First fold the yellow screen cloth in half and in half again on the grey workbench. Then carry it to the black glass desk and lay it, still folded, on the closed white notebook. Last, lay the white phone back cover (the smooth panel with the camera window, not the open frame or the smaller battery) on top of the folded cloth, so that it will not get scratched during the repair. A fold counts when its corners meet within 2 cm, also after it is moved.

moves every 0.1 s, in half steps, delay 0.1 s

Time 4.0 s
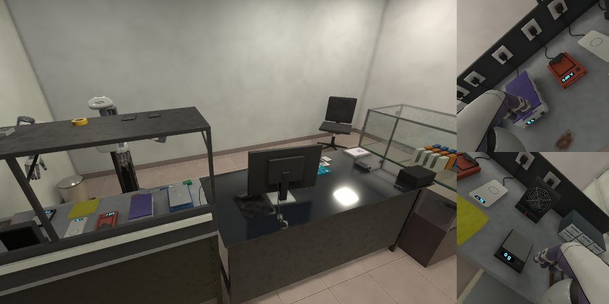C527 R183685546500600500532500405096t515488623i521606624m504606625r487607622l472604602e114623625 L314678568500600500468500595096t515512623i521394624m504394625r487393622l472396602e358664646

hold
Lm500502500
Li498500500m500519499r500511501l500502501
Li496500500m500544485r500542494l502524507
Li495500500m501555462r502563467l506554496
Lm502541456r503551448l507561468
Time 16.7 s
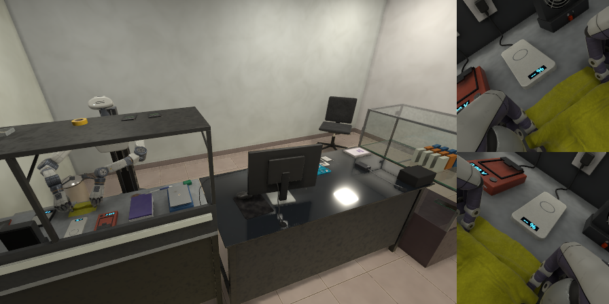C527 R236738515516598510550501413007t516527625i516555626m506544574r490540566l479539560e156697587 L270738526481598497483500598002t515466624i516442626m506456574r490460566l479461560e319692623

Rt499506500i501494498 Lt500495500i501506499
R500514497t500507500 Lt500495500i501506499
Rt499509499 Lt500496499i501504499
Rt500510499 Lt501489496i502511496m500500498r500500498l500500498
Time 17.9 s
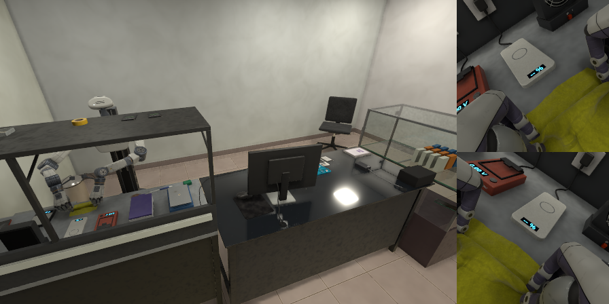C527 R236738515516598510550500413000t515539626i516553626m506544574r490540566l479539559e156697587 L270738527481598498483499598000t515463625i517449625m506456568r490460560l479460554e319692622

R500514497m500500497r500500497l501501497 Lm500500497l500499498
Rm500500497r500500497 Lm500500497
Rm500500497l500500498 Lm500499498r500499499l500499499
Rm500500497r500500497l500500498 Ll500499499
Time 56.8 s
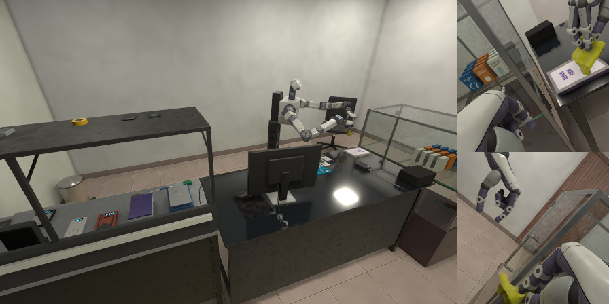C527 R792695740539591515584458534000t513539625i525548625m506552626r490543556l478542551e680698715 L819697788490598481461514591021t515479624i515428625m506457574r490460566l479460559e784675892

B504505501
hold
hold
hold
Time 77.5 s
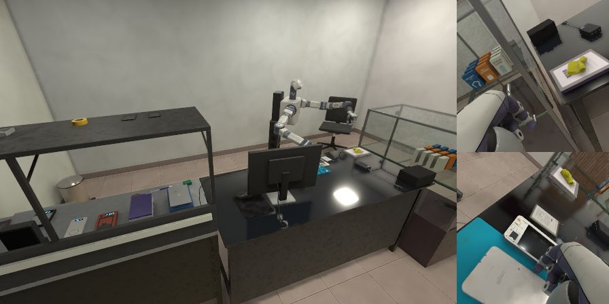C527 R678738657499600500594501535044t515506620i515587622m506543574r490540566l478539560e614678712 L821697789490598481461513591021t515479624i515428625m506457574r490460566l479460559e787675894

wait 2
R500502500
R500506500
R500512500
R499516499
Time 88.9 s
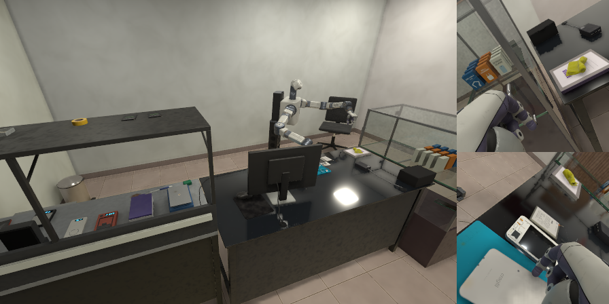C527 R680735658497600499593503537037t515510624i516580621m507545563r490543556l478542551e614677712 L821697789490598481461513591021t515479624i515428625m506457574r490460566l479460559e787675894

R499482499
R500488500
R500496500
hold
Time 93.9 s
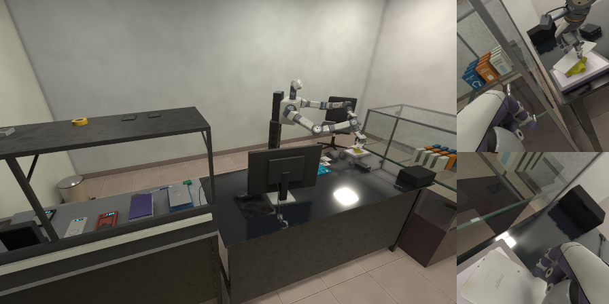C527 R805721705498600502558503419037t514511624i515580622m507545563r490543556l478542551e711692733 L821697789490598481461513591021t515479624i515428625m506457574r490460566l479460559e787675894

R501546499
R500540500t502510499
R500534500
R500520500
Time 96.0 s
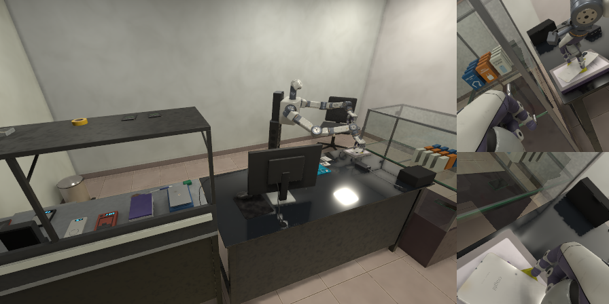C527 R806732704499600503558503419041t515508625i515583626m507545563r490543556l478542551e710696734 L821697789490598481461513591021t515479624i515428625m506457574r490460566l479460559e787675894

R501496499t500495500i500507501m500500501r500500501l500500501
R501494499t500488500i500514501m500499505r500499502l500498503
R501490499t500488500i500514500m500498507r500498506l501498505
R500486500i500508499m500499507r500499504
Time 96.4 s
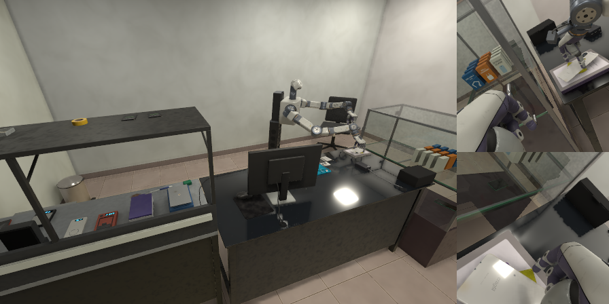C527 R806731703499600503558503419055t515499625i515594627m507544566r490542558l478541553e710695734 L821697789490598481461513591021t515479624i515428625m506457574r490460566l479460559e787675894

R500476500t500497499i500503499m500500506l500500503
R499462501r500500502l500500502
R494444508
R489430517i500504499m500500501r500500502l500500502
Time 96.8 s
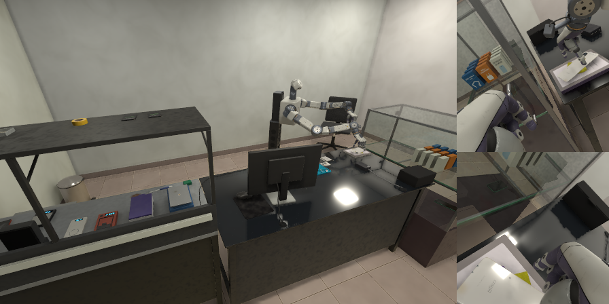C527 R806726704499600503558503419060t515494625i515596627m507543573r490541562l478540557e711694734 L821697789490598481461513591021t515479624i515428625m506457574r490460566l479460559e787675894

R477422534499498499500r500500502e489488480
R467422549497498500500l501500501
R460432556497500500500r500500502
R460444556497500500500r500499501l501499501
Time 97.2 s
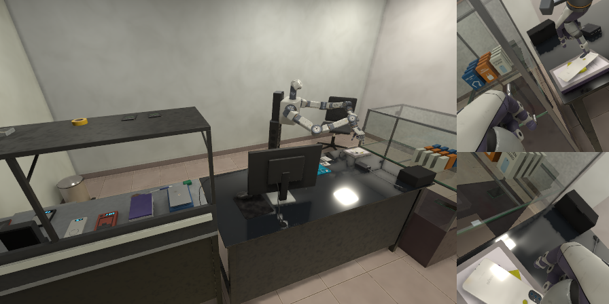C527 R801711711499600501559501419062t515494624i515599626m506543574r490541565l478540559e709692730 L821697789490598481461513591021t515479624i515428625m506457574r490460566l479460559e787675894

R466456548r500499501
R474468537
R486482520500500500500
hold
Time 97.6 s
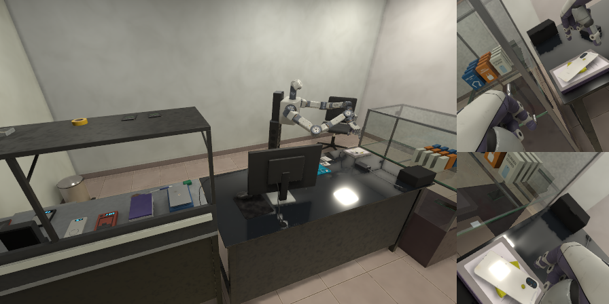C527 R795702719500600500559500419062t515494624i515599626m506543574r490540566l479539560e707693729 L821697789490598481461513591021t515479624i515428625m506457574r490460566l479460559e787675894

hold
hold
hold
hold
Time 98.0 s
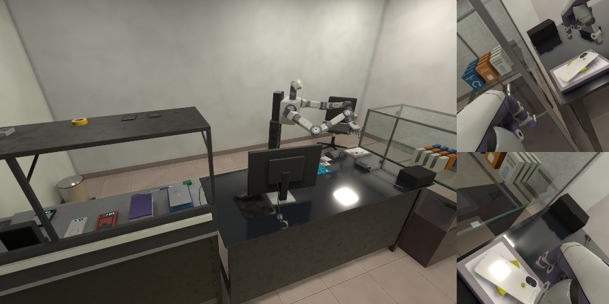C527 R794702719500600500559500419062t515494624i515599626m506543574r490540566l479539560e707693729 L821697789490598481461513591021t515479624i515428625m506457574r490460566l479460559e787675894

hold
hold
hold
hold
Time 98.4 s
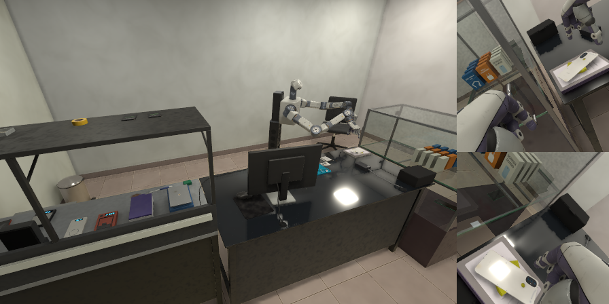C527 R794702719500600500559500419062t515494624i515599626m506543574r490540566l479539560e707693729 L821697789490598481461513591021t515479624i515428625m506457574r490460566l479460559e787675894

hold
hold
hold
hold
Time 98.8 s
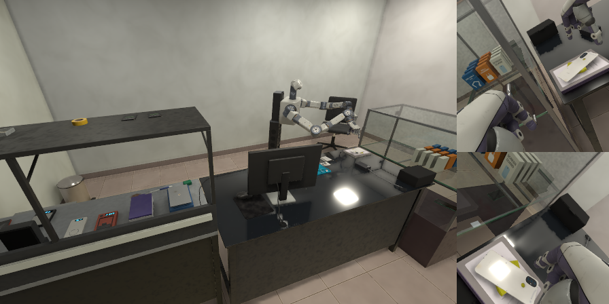C527 R794702719500600500559500419062t515494624i515599626m506543574r490540566l479539560e707693729 L821697789490598481461513591021t515479624i515428625m506457574r490460566l479460559e787675894

done
